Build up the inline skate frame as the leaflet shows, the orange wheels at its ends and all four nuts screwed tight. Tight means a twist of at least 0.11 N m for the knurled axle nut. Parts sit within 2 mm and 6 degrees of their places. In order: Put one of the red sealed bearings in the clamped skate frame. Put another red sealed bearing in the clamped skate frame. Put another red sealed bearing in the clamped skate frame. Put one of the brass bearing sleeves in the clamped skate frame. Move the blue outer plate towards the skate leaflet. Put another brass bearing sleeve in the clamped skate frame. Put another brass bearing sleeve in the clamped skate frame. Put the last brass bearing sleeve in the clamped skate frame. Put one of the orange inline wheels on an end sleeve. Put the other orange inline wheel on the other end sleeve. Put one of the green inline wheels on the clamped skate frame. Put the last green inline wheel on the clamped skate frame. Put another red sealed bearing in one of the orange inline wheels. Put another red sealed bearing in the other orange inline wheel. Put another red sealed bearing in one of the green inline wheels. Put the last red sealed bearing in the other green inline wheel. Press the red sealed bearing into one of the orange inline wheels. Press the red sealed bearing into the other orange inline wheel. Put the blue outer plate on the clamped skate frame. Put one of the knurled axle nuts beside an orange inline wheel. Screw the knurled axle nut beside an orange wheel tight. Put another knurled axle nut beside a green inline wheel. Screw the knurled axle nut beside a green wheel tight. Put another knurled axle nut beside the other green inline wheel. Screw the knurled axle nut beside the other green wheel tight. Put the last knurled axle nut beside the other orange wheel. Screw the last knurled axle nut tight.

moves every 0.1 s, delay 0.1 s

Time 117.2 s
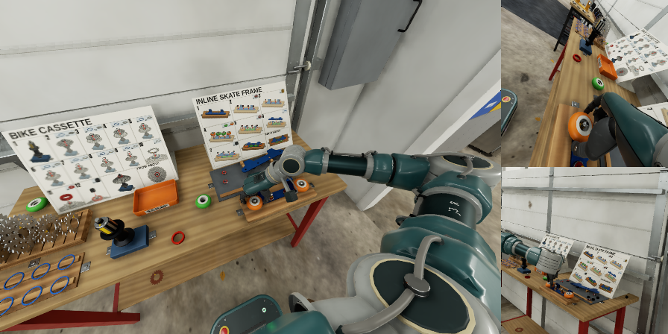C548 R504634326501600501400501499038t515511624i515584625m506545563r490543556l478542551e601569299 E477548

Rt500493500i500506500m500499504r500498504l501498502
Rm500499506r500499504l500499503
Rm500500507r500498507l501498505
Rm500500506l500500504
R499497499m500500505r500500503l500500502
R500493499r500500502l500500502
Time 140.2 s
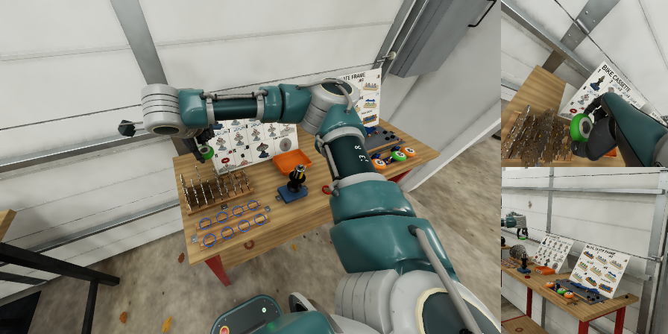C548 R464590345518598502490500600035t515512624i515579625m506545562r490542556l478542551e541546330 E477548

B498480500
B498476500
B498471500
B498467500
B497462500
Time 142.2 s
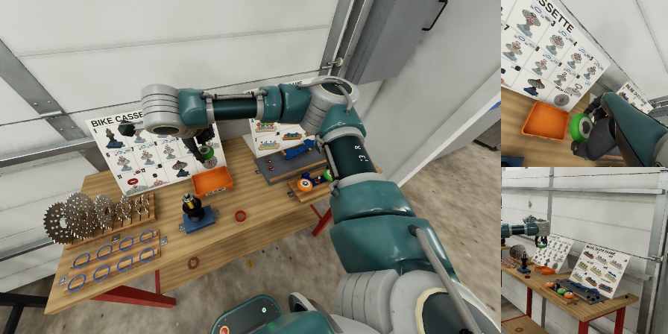C549 R464590345518598502490500600035t515512624i515579625m506545562r490542556l478542551e539546330 E477548

Rt500515499r499501499 B496446499
B496448500
B496450500
B496453500
B497457500
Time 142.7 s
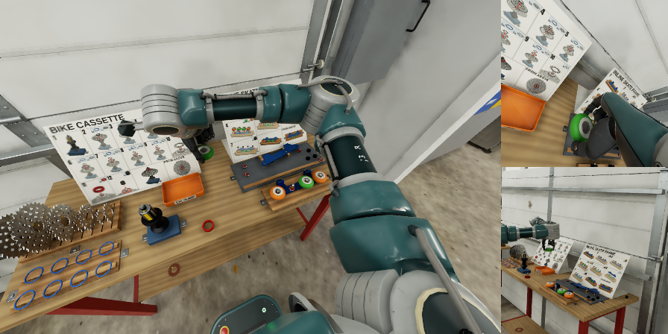C549 R463590345518598502490500600035t515512625i515579625m506545562r490543556l478542551e541546331 E477548

B497461500
B497465500
B497469500
B498474500
B498478500
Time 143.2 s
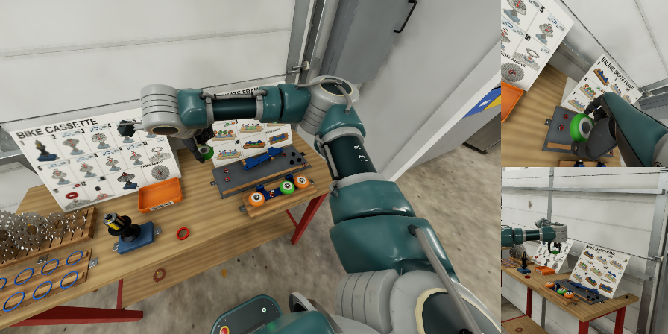C549 R463590345518598502490500600035t515512625i515579625m506545562r490543556l478542551e539546330 E477548

B499483500
B499488500
B500494500
hold
hold
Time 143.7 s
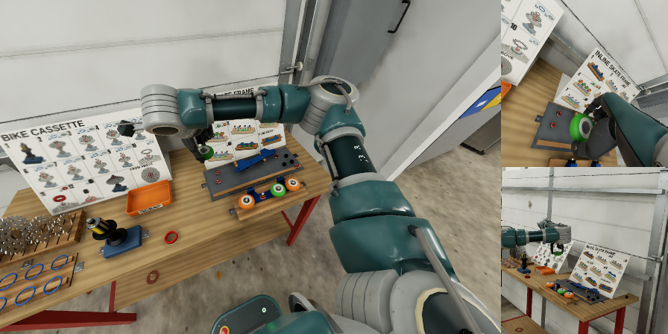C549 R463590345518598502490500600035t515512625i515579625m506545562r490543556l478542551e538546330 E477548

hold
hold
hold
hold
hold
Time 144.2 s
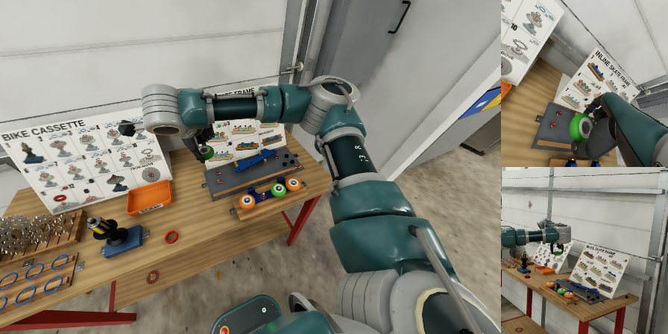C549 R464590345518598502490500600035t515512625i515579625m506545562r490543556l478542551e539546330 E477548

R505503497e506495499
R513508495500501499500e512491498
R527516493e526499498
R539525490e537510497
R552536488
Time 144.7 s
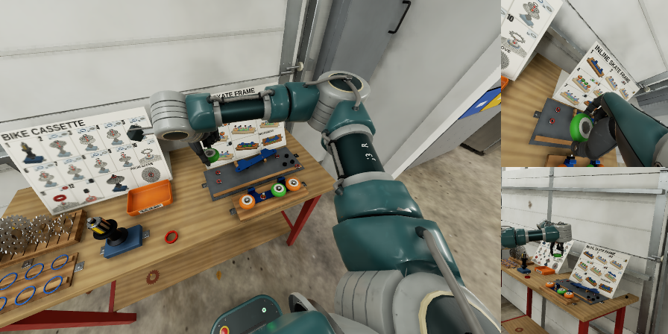C548 R470594344519598502491500600035t515512625i515579625m506545562r490543556l478542551e545544329 E477548

R559543486
R562546485
R559545485
R550539486e551515476
R539531489e542515476
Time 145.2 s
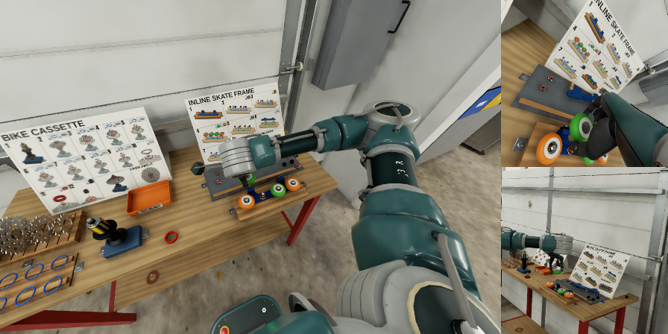C548 R502618336519598502491500600035t515512625i515579625m506545562r490543556l478542551e578558320 E477548

R524521493
R513513496
R504506498
R501501498
hold
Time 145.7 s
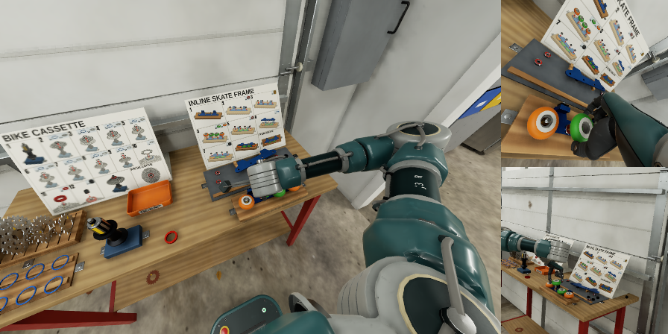C548 R511627334519598502491500600035t515512625i515579625m506545562r490543556l478542551e585562315 E477548

hold
R499500499500499500500
R498501500
R498502500
R499503499
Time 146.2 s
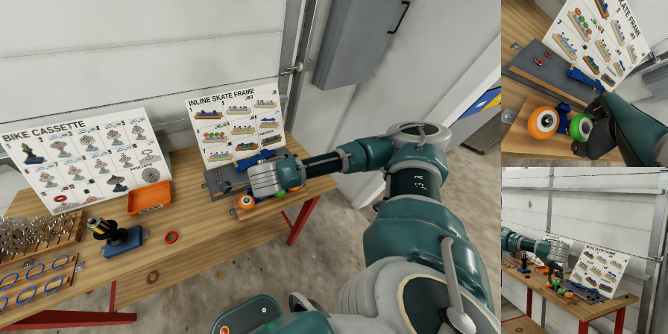C548 R511627334519598502490500599035t515512625i515579625m506545562r490543556l478542551e585562315 E477548

R499505498
R499507498
R499510499
R500512499
R500513499
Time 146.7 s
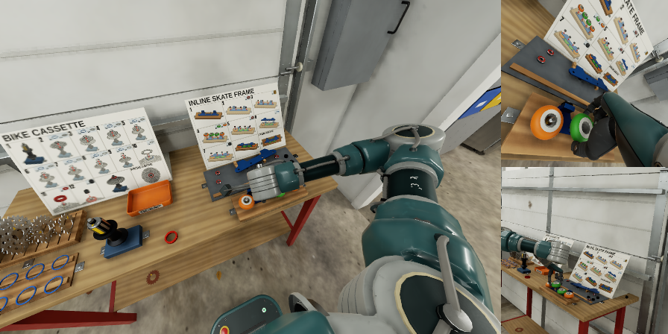C548 R511631334519598502490500599035t515512625i515579625m506545562r490543556l478542551e585564315 E477548

R500512498
R499509499
R499506499
hold
hold
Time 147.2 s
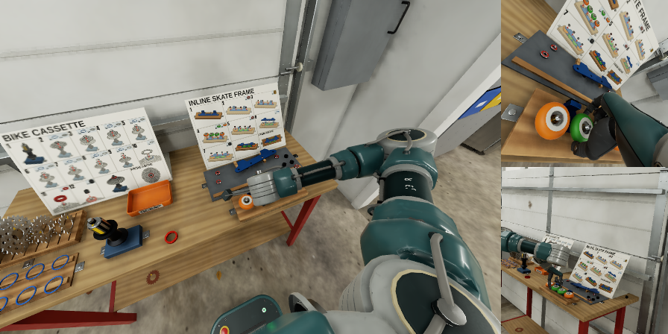C548 R511636334519598502490500599035t515512625i515579625m506545562r490543556l478542551e584566316 E477548

Rt501512499i501489499
Rt500504500i500496500
Rt500499500i500501500
Rt500499500i500501500
Rt500498500i500502500
Rt500498500i500502500
Rt500495500i500506500m500499502r500499501l500499501
Rt500494500i500507500m500499505r500499502
Rt500497500m500500506r500498506l501498505
Rm500500506r500499504l501499504
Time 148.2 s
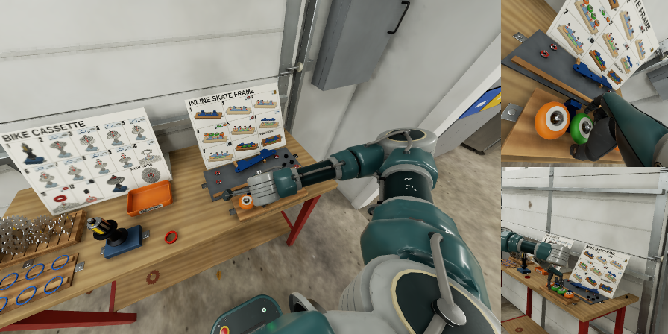C548 R511637334519598502490500599047t515504625i514588626m506544566r490542557l478541552e584566316 E477548

Rm500500506
R499494498m500499505r500498503l501499503
R499488498r500498503
R500479499r500499503
R500474500l500500502e505486498
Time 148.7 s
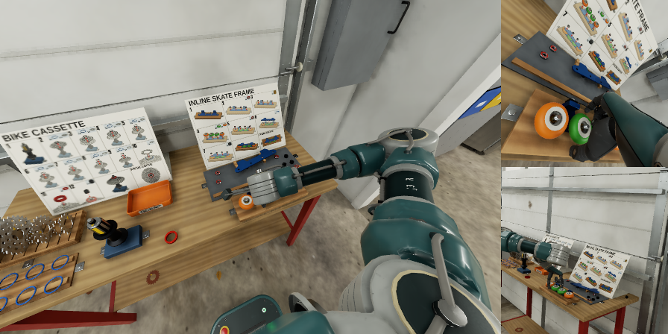C548 R511634334519598502490500599047t515504625i514589625m506544574r490539563l479539557e584566315 E477548

R500477499r500501502
R499484499
R499492499
hold
hold
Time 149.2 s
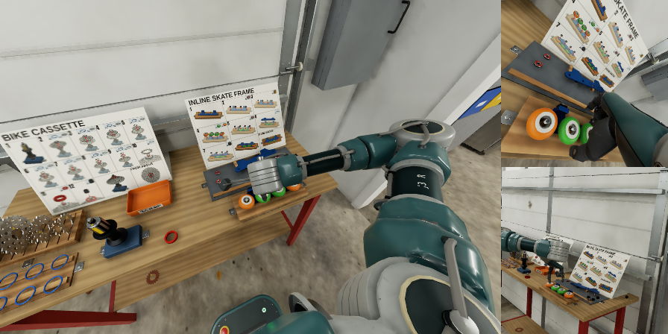C548 R511625334519598502490500599047t515504625i514589625m506544574r490540566l479539559e585561315 E477548

hold
hold
R499500498
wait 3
Rt500499500i500501500
Rt500496500i500505500
Rt500490500i500511500
Rt501486499i501514499
Rt501488498i501510498
hold
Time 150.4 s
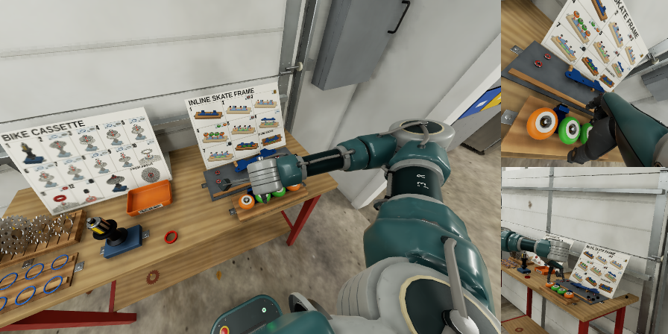C548 R511625334519598502490500599063t515494625i515601625m506544574r490540566l479539559e585561315 E477548

hold
Rt500499500
hold
hold
R499495499t500511502i500495502
R498490499t500512502i500489502
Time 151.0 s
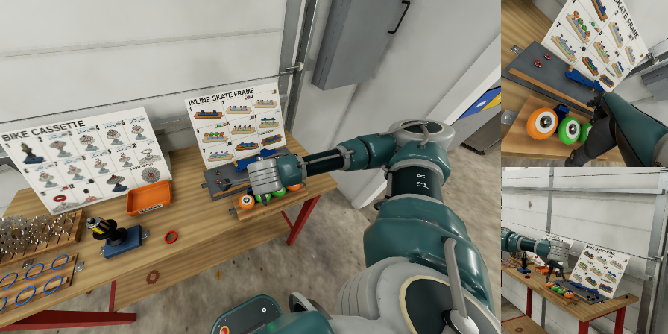C548 R511625334519598501490500599071t515488623i515605624m506544574r490540566l479539559e585561315 E477548

R496489500500498501500t500512501i500489501
R494492501500496501500t500509498i500488496
R492495503500494501500t500509492i500490491
R489497504500493501500t499511485i500488484
R486499505500490502500t500510484i501489486
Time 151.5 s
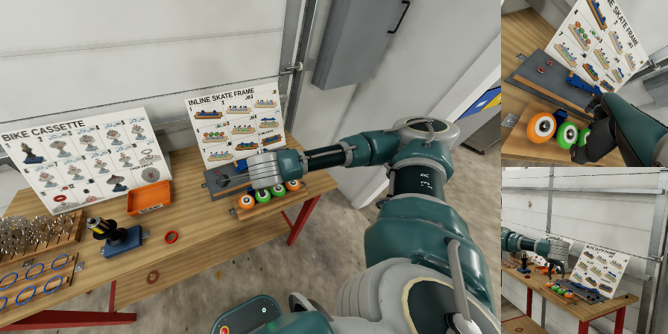C548 R508621336517598503482500598037t515510617i515582616m506544574r490540566l479539559e585559315 E477548

R483500506500488503500t501510490i501490492
R480500508500486503500t501511495i501491497
R477499510499485503500t500503498i500499499
R474499511499485503500t500500499i500498500
R473499512499485503500t500501500i500498500e490495506
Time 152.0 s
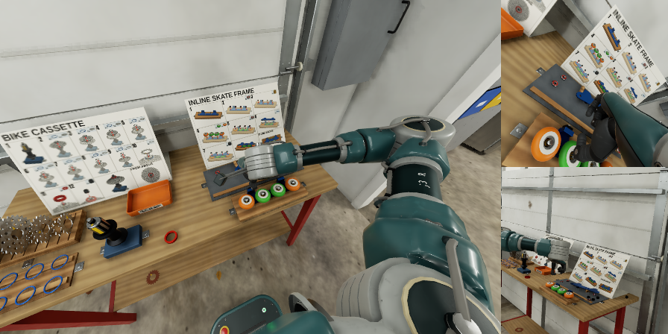C548 R498621340512599505461501592022t516521606i517572607m506544574r490540566l479539559e584559316 E477548

R472500512499485503500t501503500e489495507
R472499512499485503500t501504500i500498500e490499506
R473499512499485503500t500502500i500498500e489502506
R473499513499485503500t500504499i501495499m500500498r500501498l500501498e487499507
R473503512498485503500t500499500i500499500m500500501r500500501l500501500e487501507
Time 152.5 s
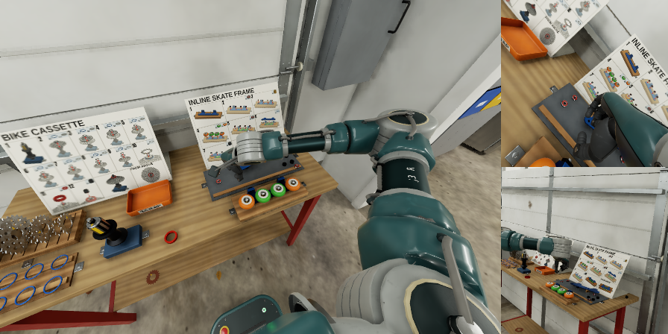C548 R482621348506600505435500576015t517525606i517567607m506544573r490540565l479539559e576558321 E477548

R474506511498486503500t501500500i500502500r500500501l500500501e486504507
R477513510498486502500t500499501e485506507
R480520509499486502500e487507506
R483528507499488502500
R486533505499490502500
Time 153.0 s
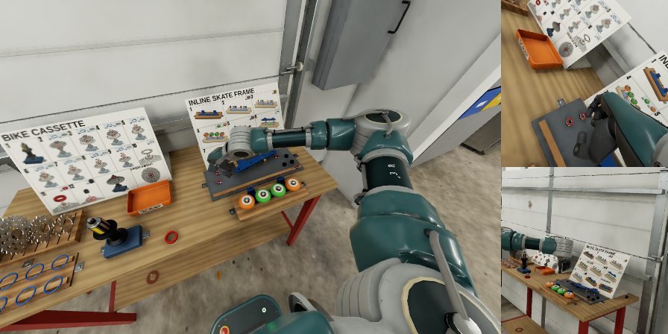C549 R472628354502600502419500559017t517525607i517569607m506543575r490540566l478539560e570560324 E477548

R489531504499492501500
R492526503499494501500
R495518501
R497511500500498500500
R498505498
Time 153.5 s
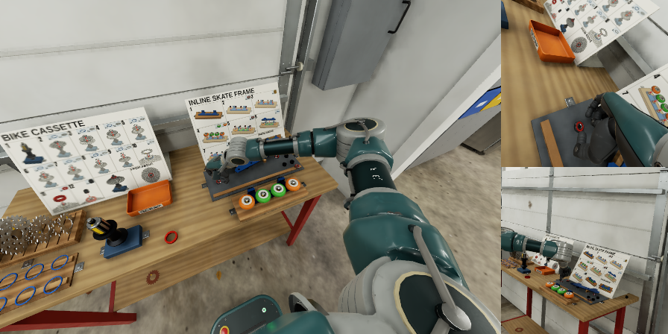C549 R467642356501600500413500549017t517525607i517569607m506543575r490540566l478539560e564567326 E477548

hold
R500499499
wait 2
R500502499
R500505499
R499507499
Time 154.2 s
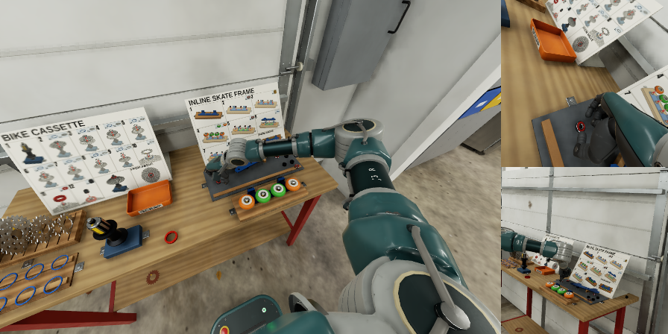C549 R467643356501600500413500549017t517525607i517569607m506543575r490540566l478539560e563567326 E477548

R499507499
R500506499
R500503498
R499501498
hold
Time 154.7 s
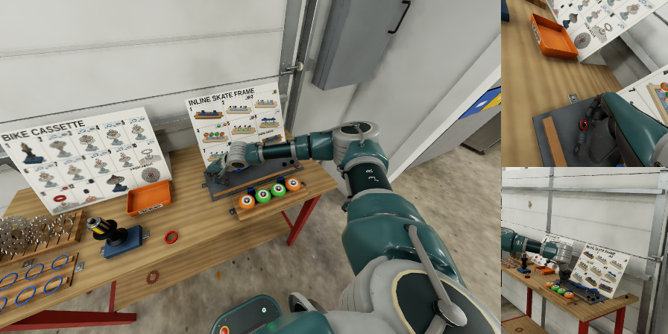C549 R467646356501600500413501549017t517525607i517569607m506543575r490540566l478539560e563569326 E477548

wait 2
Rt500505500i500496501
hold
Ri501495500
Rt501502500i501495500
Ri501495500
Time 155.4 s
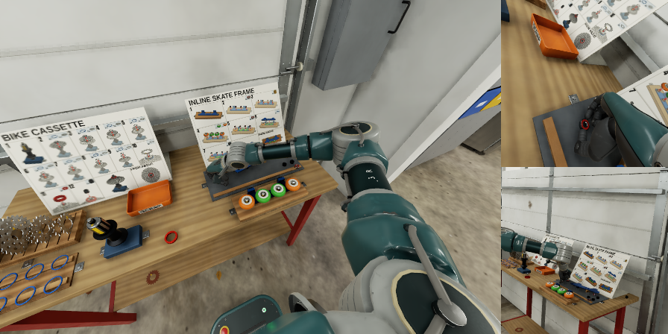C549 R467646356501600500413500549010t517529607i518565608m506543575r490540566l478539560e563569326 E477548

Rt500498499i500499499
Rt500500498i500498498m500500498r500500499l501500499
R500500499t500502498i500497498m500500497r500500497l501500497
Ri500498499m500500497
Rt500503499i500497499m500500497r500500497l501500497
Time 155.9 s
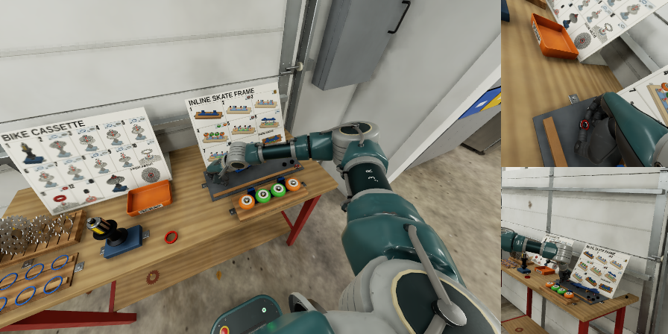C549 R467646356501600500413501549009t517529606i518562607m506544573r490540565l479539559e563569326 E477548

R500497499m500500497r500500497l501500497
R499493499i501496499m500500497
R501485496t500502499m500500497r500500497l500500498
R506475492500499500500e511484498
R514469486500498500500m500500497r500501498l500501499
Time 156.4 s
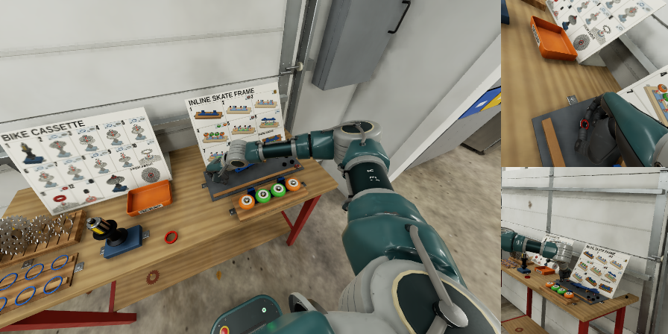C549 R467643356501600500413500549008t518530606i518563608m507544568r490540561l479539554e564568325 E477548

R521468479500496500500
R529474472500495500500
R536482466500494500500m500501499r500501499l500501499
R539491462500493500500
R539496462500493500500
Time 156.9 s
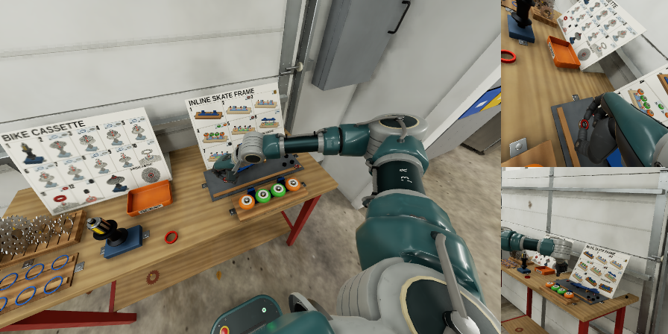C549 R482629342500600501409500542008t518530606i518563608m507544565r490541558l479541553e584560316 E477548

R534501466499494499500
R527505473499495499500
R517508481
R510509488500498500500
R504507494r499501499
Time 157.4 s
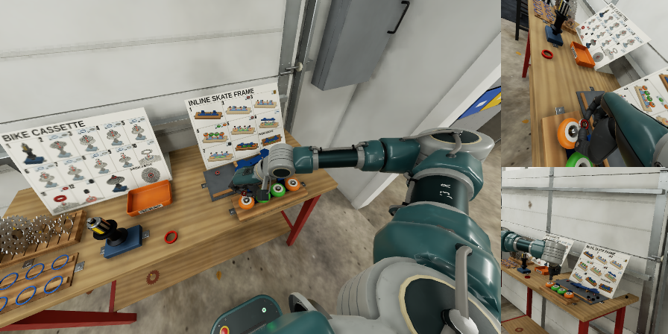C548 R495630330500600501406500534008t518530606i518563608m507545565r490541558l479541552e595561307 E477548

hold
hold
hold
hold
R499501498500500499500
R499503498
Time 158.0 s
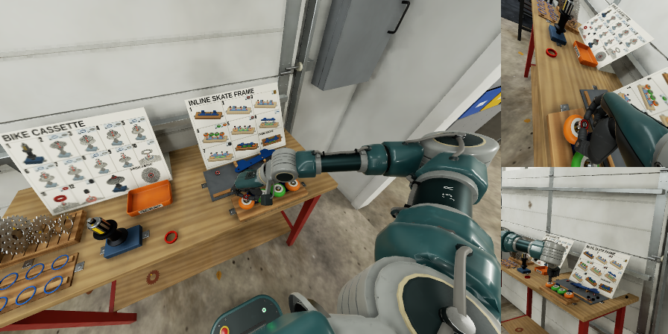C548 R497632328500600501406500533008t518530606i518563608m507545565r490542557l478541552e597561305 E477548

R499504499e498498502
R500504499
R500505499
R499506499
R498506499
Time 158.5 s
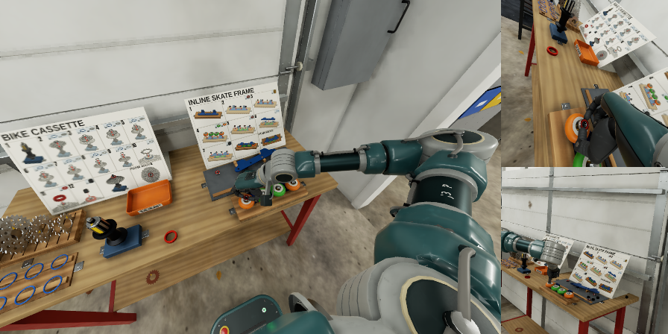C548 R497633328501600501406500533008t518530606i518563608m507545565r490542557l478541552e596560306 E477548

R499504499
R499503499
R499501499500500500500
hold
hold
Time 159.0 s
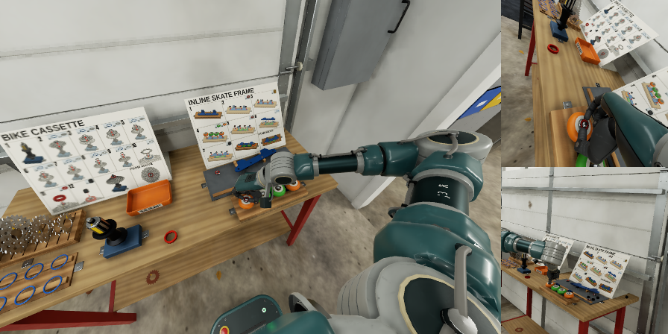C548 R497635328501600500406500533008t518530606i518562608m507545565r490542557l478541552e595561307 E477548

Rt499501499i500498499
Rt499500500i500499500
Rt500499500i500501500
Rt500498500i500502500
Rt500497500i500503500
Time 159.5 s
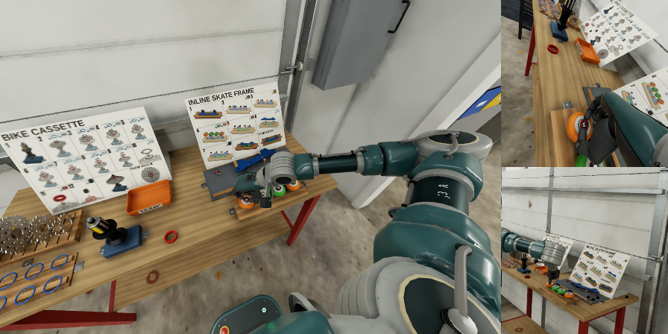C548 R497635328500600500406500533009t518529607i518563608m507545565r490542557l478541552e595561307 E477548

Rt500497500i500503500
Rt499497500i499505500m500499504r500499502l500499502
Rm500500506r501497504l501498503
Rm500499507r500499506l500499505
Rm500500505r500500505
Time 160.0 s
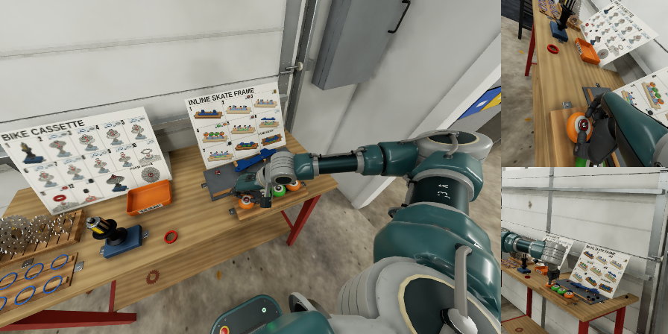C548 R497635328500600500406500533016t517525607i517569608m507544570r490540562l479539556e595561307 E477548

R499497498m500500503l500500503
R499492498m500500502r500500502
R502487501r500500502l501500501
R506485504500499500500l501500501
R513488511500497500500
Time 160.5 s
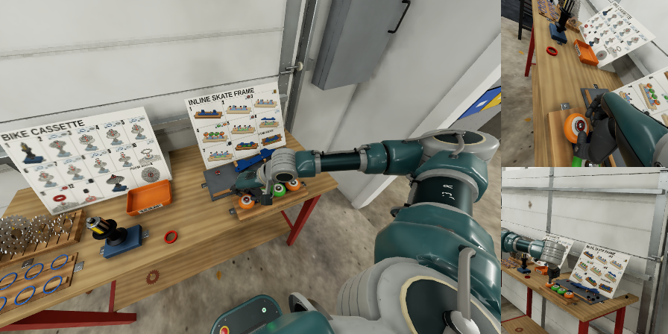C548 R497632329500600500406500533016t517525607i517569608m507543574r490541566l479539559e596560306 E477548

R522493519500496500500
R533498528500494500500
R541500535500492500500
R545500539500489500500
R547500540500487500500
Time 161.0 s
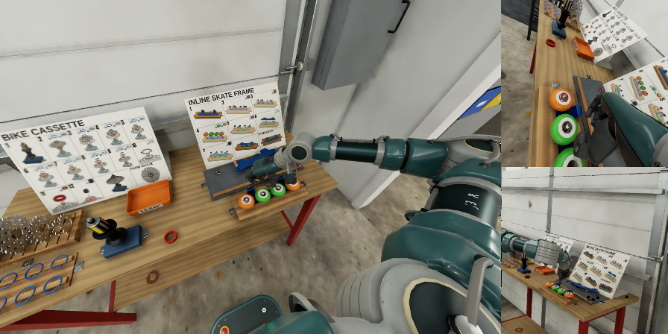C548 R513629343500600500403500523016t517525607i517569608m507543574r490541566l479539559e602559299 E477548

R547499541500486500500e500499501
R547500540500486500500e494500507
R546502540501487500500e490501513
R546509538501489499500
R541514535501491499500
